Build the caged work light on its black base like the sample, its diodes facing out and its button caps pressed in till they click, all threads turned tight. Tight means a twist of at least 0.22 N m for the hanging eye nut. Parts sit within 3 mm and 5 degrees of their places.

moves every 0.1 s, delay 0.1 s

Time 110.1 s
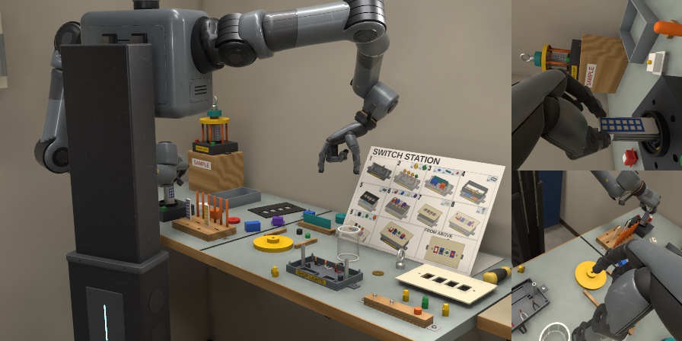C512 R557584638492595470409505541053t517499624i528594625m506544575r487540566e560488578 L429612729454568557440524424007t517470623i525437625m506455563r486457556e369571625

L502502502497500505500
L501504501497500503500
L500505500
L500505500
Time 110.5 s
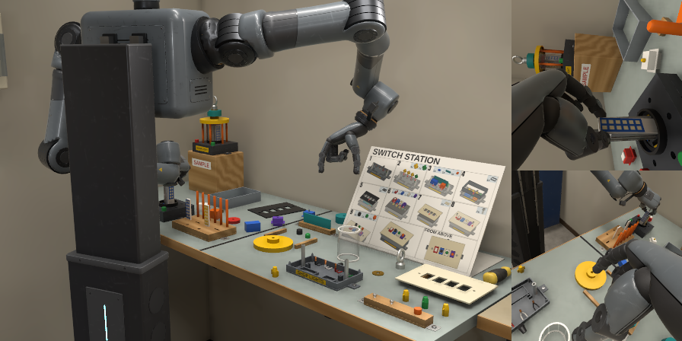C512 R557585638492595470409505541053t517499624i528594625m506544575r487540566e560488578 L429614729451568555439518423007t517469623i525437625m506455563r486457556e371572626

L500504500
L500503500
hold
hold
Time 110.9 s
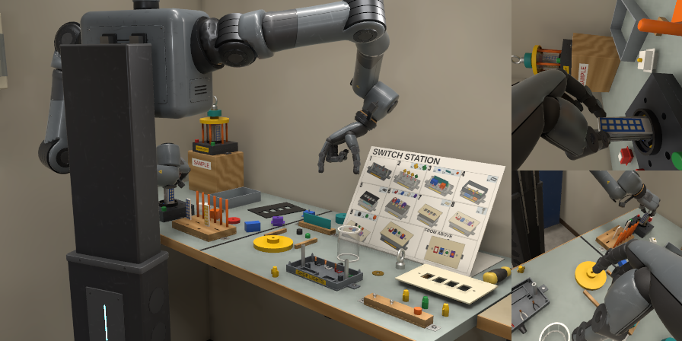C512 R557584638492595470409505541053t517499624i528594625m506544575r487540566e560488578 L429615729451568555439518423007t517469623i525437625m506455563r486457556e371572627

hold
L499503500
L499506500
L499507500
L500506499t502491498i499509497
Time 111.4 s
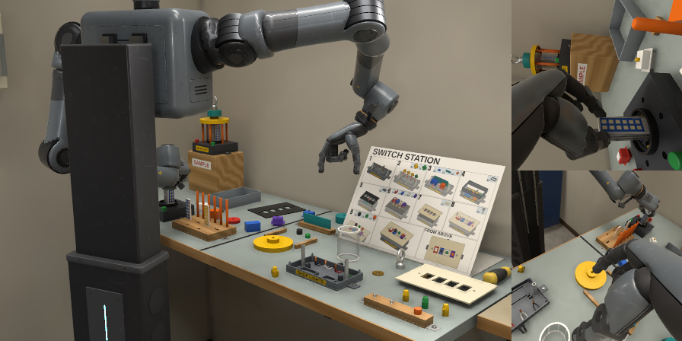C512 R557584638492595470409505541053t517499624i528594625m506544575r487540566e560488578 L429617729451568555439518423007t517469623i525437625m506455563r486457556e371572627

L500504499t501497499i500503499
Lt500501500i500499500
Lt500501500i500499500
Lt500502500i500498500
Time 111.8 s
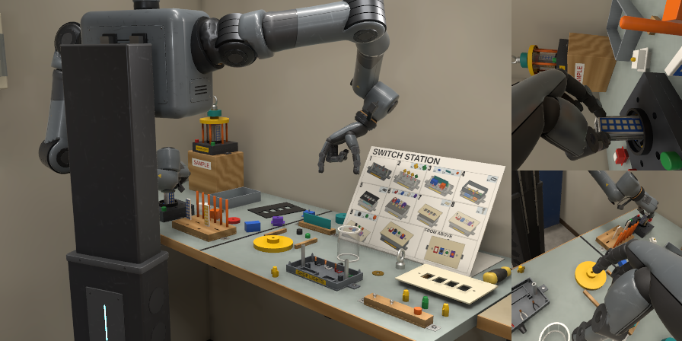C512 R557584638492595470409505541053t517499624i528594625m506544575r487540566e560488578 L429618729451568555439518423009t517471623i525436625m506455563r486457556e371572627

Lt500502500i500498500
Lt500503500i500498500
Lm500501502r500501502
L500499500m500500506r500502506
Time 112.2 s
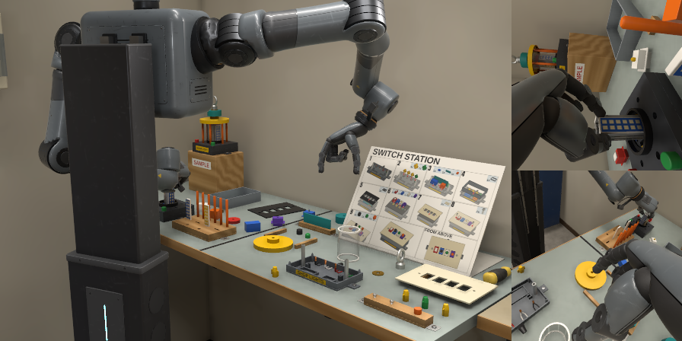C512 R557584638492595470409505541053t517499624i528594625m506544575r487540566e560488578 L429618729451568555439518423013t516473623i525433625m506455563r486457556e371572627

L500493500i500499500m500500506r500503507
L500487499499498499500t500501500i500499500m500500506r500502506
L502488496497492497500m500500505r500500504e506501501
L505492493495486493500m500501505r500500503e510503507
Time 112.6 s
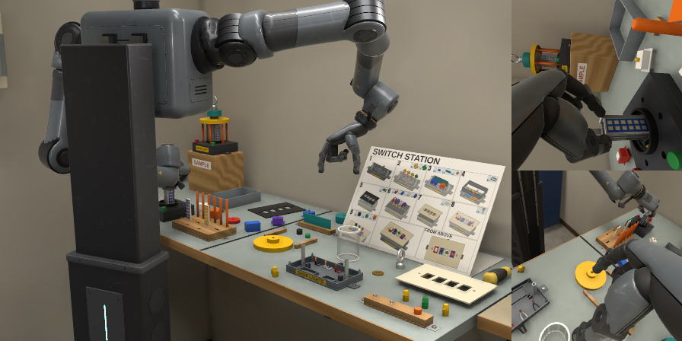C512 R556584638492595470409505541053t517499624i528594625m506544575r487540566e560488578 L429615728451569552441518421014t516474623i525432625m506456571r487460564e372572627

L508495491493480488500e515504511
L509497488491474485500e518504514
L510497486491471483500e518503515
L510497485492471481500e515503513
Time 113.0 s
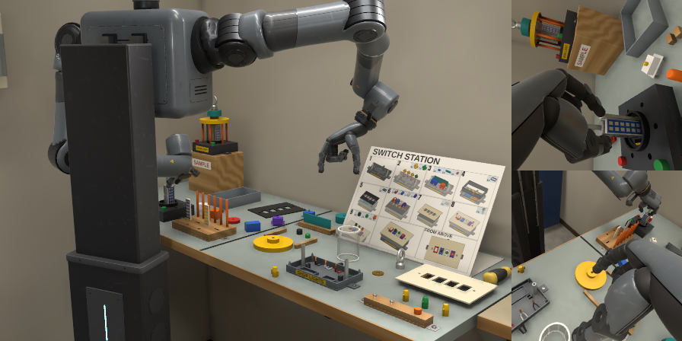C512 R557584638492595470409505541053t517499624i528594625m506544575r487540566e560488578 L432613723452584527474516405014t516475623i525432625m506457575r487460566e379573632

L508497484494470480500e510502511
L507497483496470479500e506501508
L508497483499471479500e502500505
L507498482501471479500e498500502
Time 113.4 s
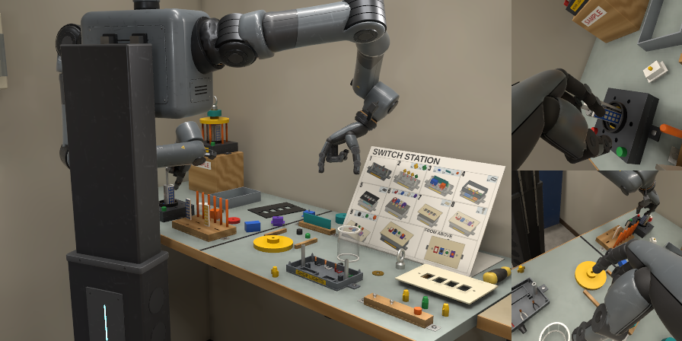C512 R557584638492595470409505541053t517499624i528594625m506544575r487540566e560488578 L437613715475597503523509403014t516475623i525432625m506457575r487460566e381574636

L507499481502472478500e496499497
L507499481504472479500e500499484
L507499481507473481500e504499476
L507500482509476483500e499499481
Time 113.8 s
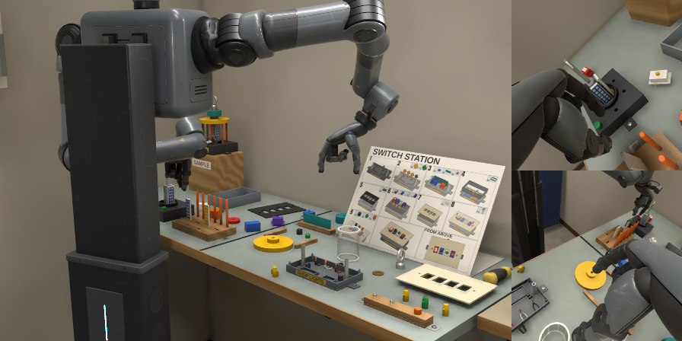C512 R556584638492595470409505541053t517499624i528594625m506544575r487540566e560488578 L441612707507600504562499422014t516475623i525432625m506457575r487460566e381573630

L506500484508480486500e496499486
L505500487507484489500
L503501492505489493500
L502501495503494496500
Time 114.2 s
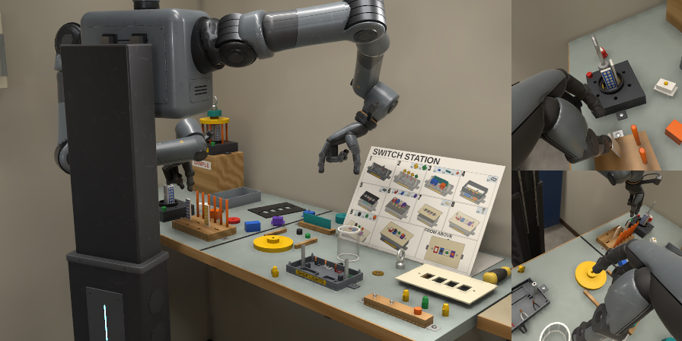C512 R557584638492595470409505541053t517499624i528594625m506544575r487540566e560488578 L444612700523595520581493442014t516475623i525432625m506457575r487460566e381573624

L501500498502497498500
L500500499501499499500
hold
hold
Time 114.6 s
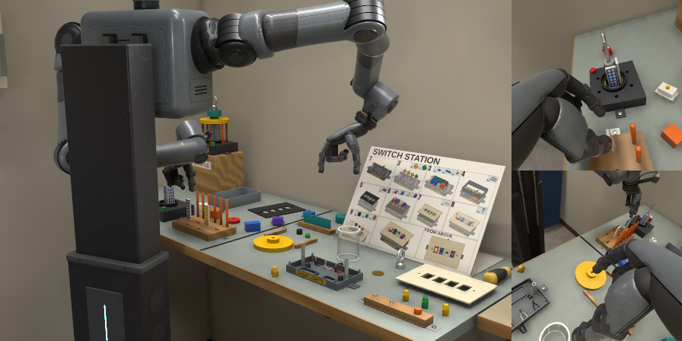C512 R557584638492595470409505541053t517499624i528594625m506544575r487540566e560488578 L445612700525594523583492445014t516475623i525432625m506457575r487460566e381573622

L500501500
L501508500500501500500e494500508
L502514500500502500500e488501515
L501517500500502500500e487501518
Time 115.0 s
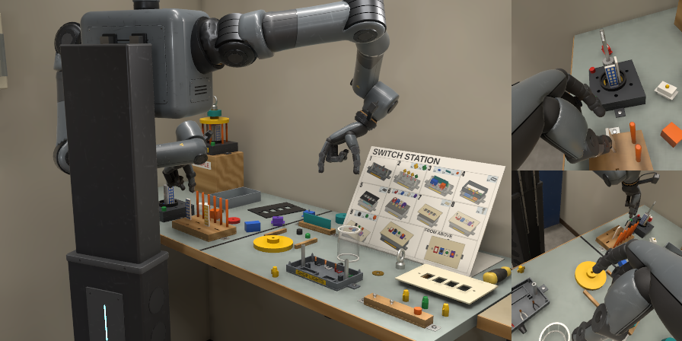C512 R557584638492595470409505541053t517499624i528594625m506544575r487540566e560488578 L445615699525594523582492444014t516475623i525432625m506457575r487460566e378573626

L501517500500502500500e489501516
L500514500e494500510
L499510500t501497500i500502500
L500505500t501495500i500505500
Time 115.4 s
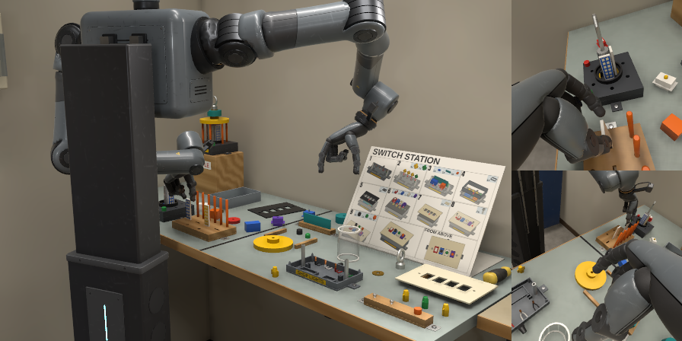C512 R556584638492595470409505541053t517499624i528594625m506544575r487540566e560488578 L445622700525594523581492442014t516475623i525432625m506457575r487460566e375573630

Lt500495500
Lt500496500i500505500
L500500500t500499500i500502500
Lt501495499i500506498m500500499r500500499
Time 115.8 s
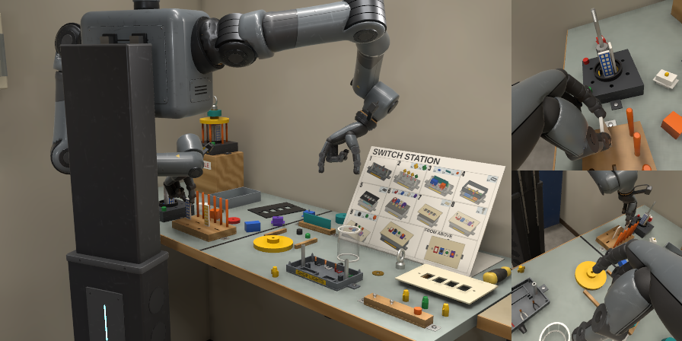C512 R557584638492595470409505541053t517499624i528594625m506544575r487540566e560488578 L445622700526594523581492442008t517471624i525436625m506457575r487460566e375573630

Lt501489497i499511496m500500497r500500497
Lt502487496i499512495
L500498500t502486496i499512496m500500497r500500497
L500490500m500500497r500500497
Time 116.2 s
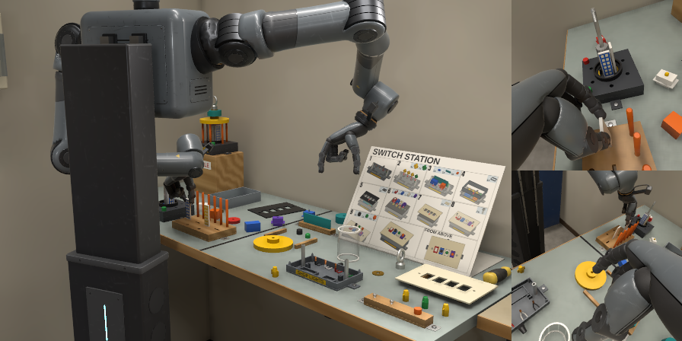C512 R557584638492595470409505541053t517499624i528594625m506544575r487540566e560488578 L445622699526594523581492442006t516470623i525438624m506456572r487460564e375573630

L499483500t502488497m500500497
L494483500500503500500t503488497m500500497r500500497
L485486500500507500500
L472490502500513500500m500500497r500499497e459489499
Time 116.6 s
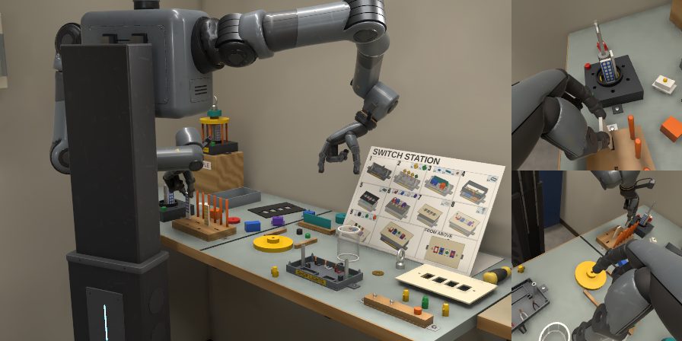C512 R557585638491595470409505541053t517499624i528594625m506544575r487540566e560488578 L444616699526594522579492440006t516470623i525438625m506456568r487460560e371572629

L461493504500519500500e443481500
L459494505500522500500e439474501
L461494507500523500500m500499498r500499499e441468503
L467494510500522500500e448465508
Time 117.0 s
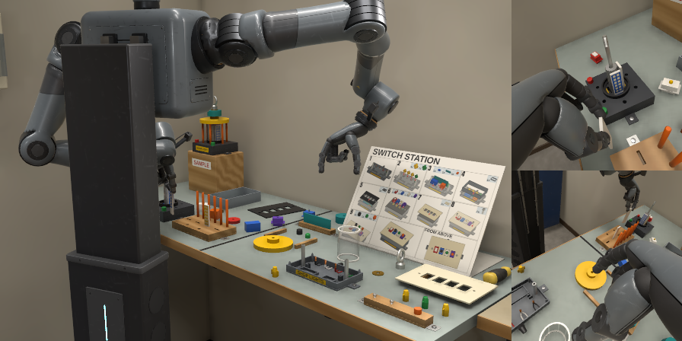C512 R556584638491595470409505541053t517499624i528594625m506544575r487540566e560488578 L427613701531594513559492419006t516470623i525438625m506456566r487459558e346561630

L472494513500522500500
L477495516500523500500m500499499r500499499
L480495518500523500500
L484495521500522500500e473463527
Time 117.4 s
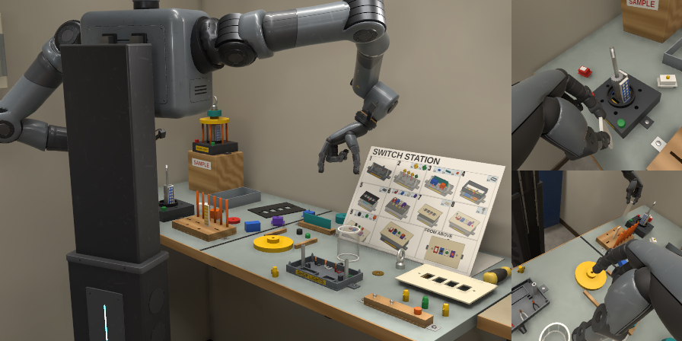C512 R557585638491595470409505541053t517499624i528594625m506544575r487540566e560488578 L416611706534594501528492404007t516470623i525438625m506455564r486458557e328545636

L488496524500522499500e480464533
L493497527500522499500e487466537
L497496530500522500500e493468540
L502497532500523500500
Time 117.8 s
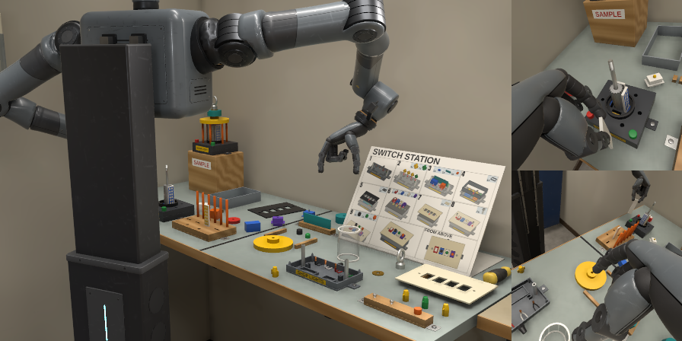C512 R556584638492595470409505541053t517499624i528594625m506544575r487540566e560488578 L411609717532594490494491401007t516470623i525438625m506455564r486457556e322530652

L507497534500523500500
L510498536500522500500
L512498537500521500500
L515499531500518500500
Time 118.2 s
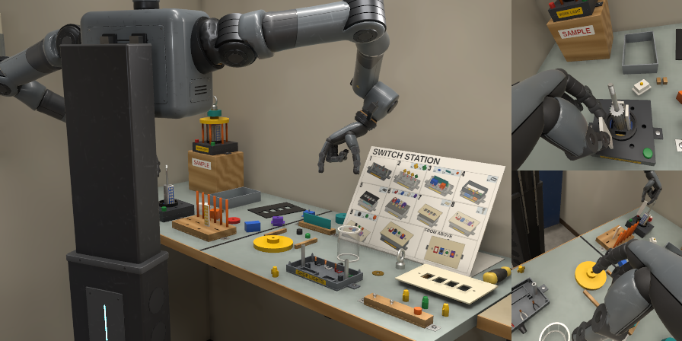C512 R556584638492595470409505541053t517499624i528594625m506544575r487540566e560488578 L413609732527594480461491408007t516470623i525438625m506455564r486457556e327520673

L516500522500514500500
L515501508500508500500
L512501497500504500500
L506501495
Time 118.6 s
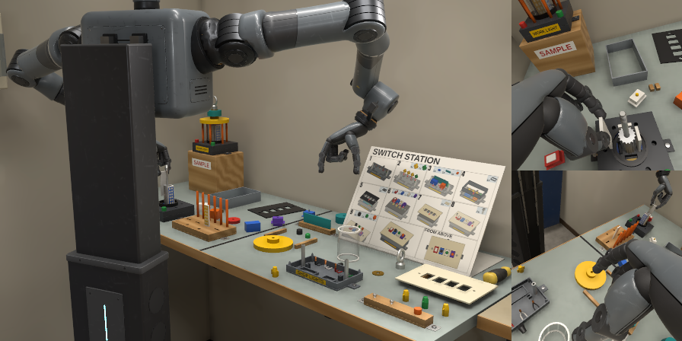C512 R557585638492595470409505541053t517499624i528594625m506544575r487540566e560488578 L419609739523594475445491417007t516470623i525438625m506455564r486457556e333519682

hold
Lt504487497
hold
L500501500500499500500
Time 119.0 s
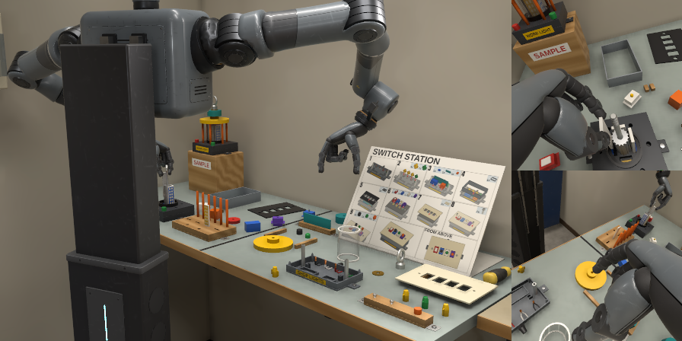C512 R556584638492595470409505541053t517499624i528594625m506544575r487540566e560488578 L420609738523594475444491417007t516470623i525437625m506455564r486457556e333519682

L499506498499497500500
L497511496499496500500
L496512496499496500500
L498511498
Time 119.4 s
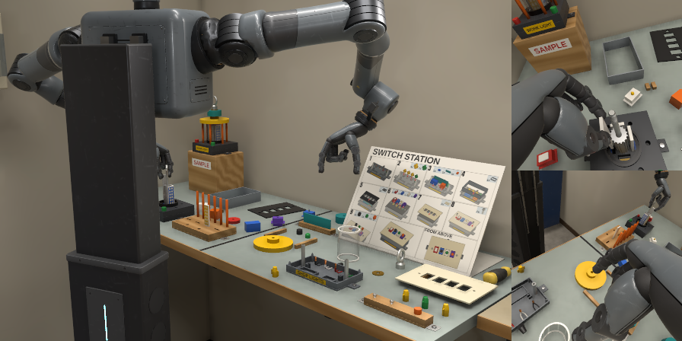C512 R557585638492595470409505541053t517499624i528594625m506544575r487540566e560488578 L419612738524594475448490415007t517469624i525437625m506455564r486457556e333523680

L500508499
L500505500
L500505500
L500504500
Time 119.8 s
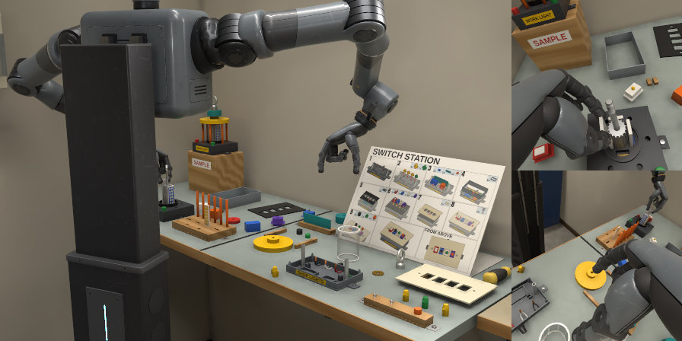C512 R557584638492595470409505541053t517499624i528594625m506544575r487540566e560488578 L419615737524594475449490415007t517469624i525437625m506455564r486457556e333525680

hold
hold
L500504500
L500507500
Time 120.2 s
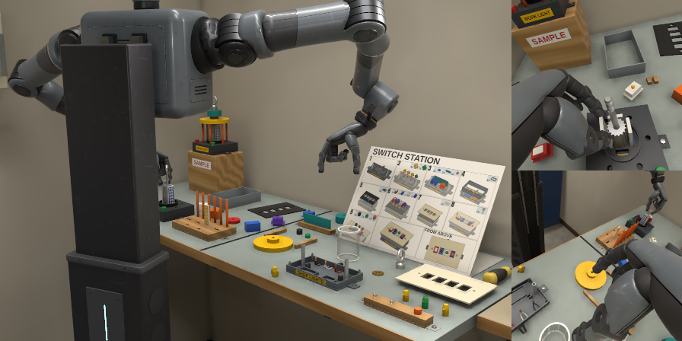C512 R556584638492595470409505541053t517499624i528594625m506544575r487540566e560488578 L419616737524594475449490415007t517469624i525437625m506455564r486457556e334526680

L500508500
L500506500t502491497i499510497
Lt501497499i500503499
L499501500t500501500i500499500
